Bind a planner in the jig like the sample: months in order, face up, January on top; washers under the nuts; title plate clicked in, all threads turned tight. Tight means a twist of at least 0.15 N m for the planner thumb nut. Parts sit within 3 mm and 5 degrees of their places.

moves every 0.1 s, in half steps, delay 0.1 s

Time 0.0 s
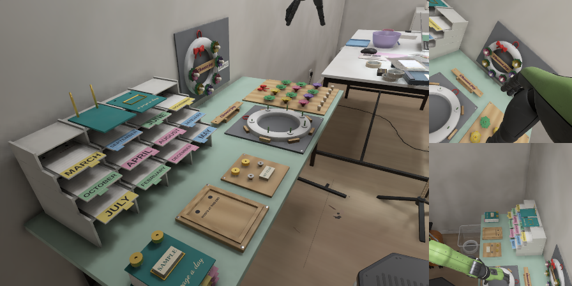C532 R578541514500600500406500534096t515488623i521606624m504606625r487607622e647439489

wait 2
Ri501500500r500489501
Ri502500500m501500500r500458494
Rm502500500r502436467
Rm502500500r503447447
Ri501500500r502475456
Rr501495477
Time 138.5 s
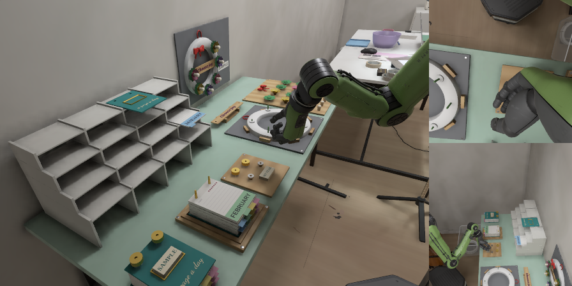C532 R539597425451544575519590460016t515531624i524563625m506563625r490540566e614583421

hold
hold
R459500503503488501500
R416500508506476501500
R391498510508468502500
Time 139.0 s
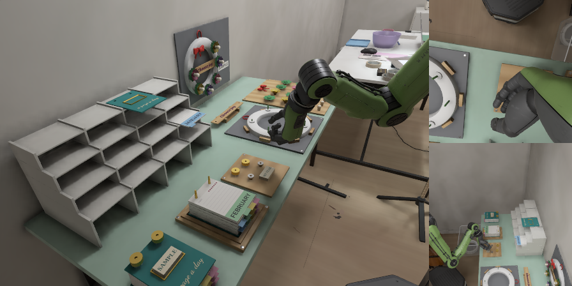C532 R532597425446542573521590463016t515531624i524563625m506563625r490540566e609582420

R381496512511464502500
R376492516512462504500
R378490519515464504500
R392502529512474504500
R407512541508488502500
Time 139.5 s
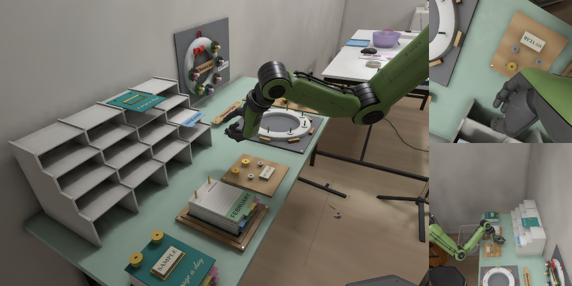C532 R499595430424533556527594481016t515531624i524563625m506563625r490540566e591576417

R423510544
R437504539503500501500
R452502532
R463500524501500502500
R480500513
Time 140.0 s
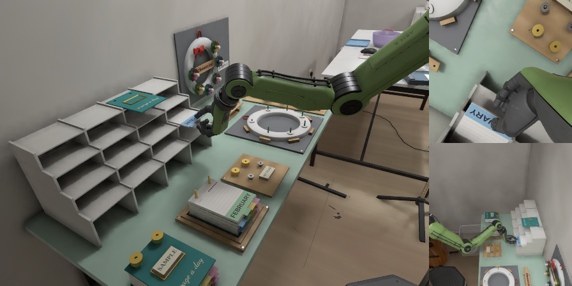C532 R481597440423531555528595485016t515531624i524563625m506563625r490540566e579569416

hold
hold
hold
hold
hold
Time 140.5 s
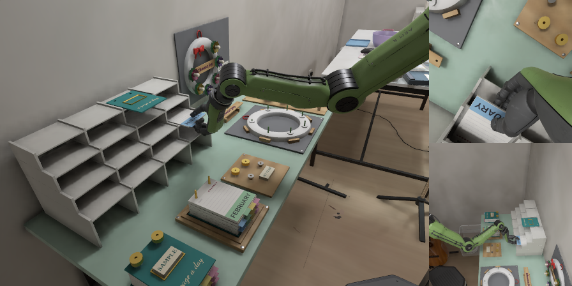C532 R480597442423531555527595485016t515531624i524563625m506563625r490540566e579568416

Rt500504500i500496500m500495500
hold
Ri500495500m500495500
Rt500503500i500495500m500495500
Rt500503500i500495500m500495500
Rt500503500i500495500m500495500
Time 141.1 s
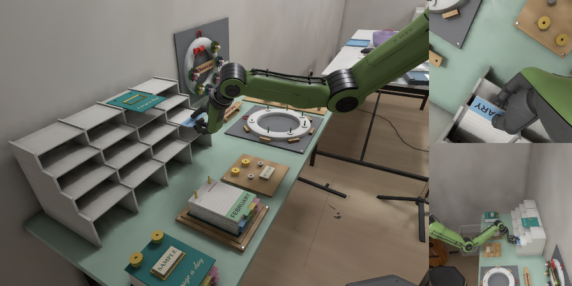C532 R480597441423531555527595485004t515536624i524556625m506555625r490540566e579568416

Rt500503500i500495500m500495500
Rt501510497i498495498m500495497
Rt504533483i496484492m499485490r500500498
Rt509550464i493475485m498476482r500500497
R505486497501500497500t510552458i492472483m498473480
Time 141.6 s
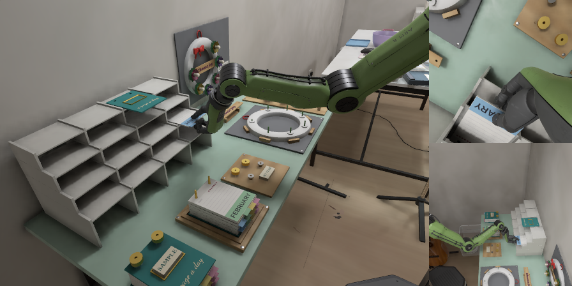C532 R480597441423531555527595485000t515539623i527552625m505552625r490540564e579568416

R515462490503500493500t510552458m499472480r500500497
R537458476503500493500t510550459i491470481m498472479r500500497
R569474459t510550460
R593484448499500498500r500501497
R603478441497500499500
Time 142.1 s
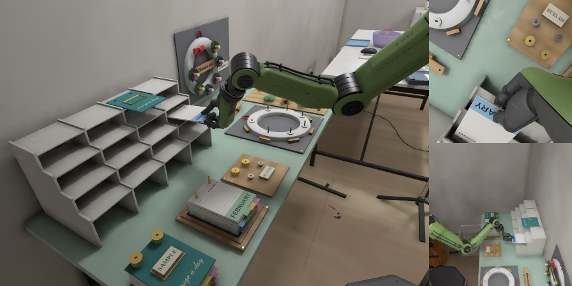C532 R494589433424534555531594486000t515541623i524553625m506552625r490541560e587573417

R606484458494510502500
R609506487489530502500m497472480r500501497
R611522512488546503500
R612528524488554503500
R600526524491552504500
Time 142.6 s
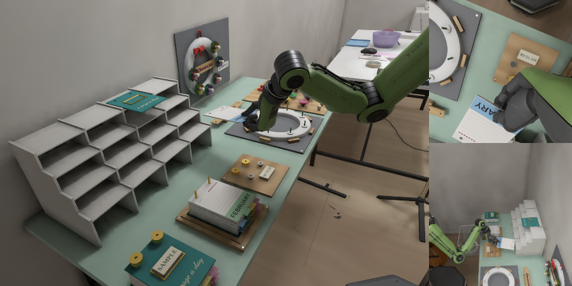C532 R527592431445538575520593468000t515541623i524553625m506552625r490542556e604579423

R583520519495544503500
R554512512497528502500
R522504504498512501500
R504500502500504500500
hold
